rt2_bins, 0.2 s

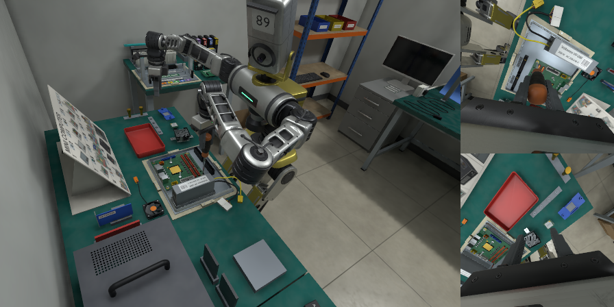R 340 -330 220, 0 0 -100, -50 -87 0, 52. L 299 44 191, 0 0 -100, 97 24 0, 29. Base. Camera 677 675 777, -47 -60 -64, -84 52 13

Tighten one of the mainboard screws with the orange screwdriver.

0 128 128 128 128 128 128 134 128 128 130 128 128 130 212 128 128 128
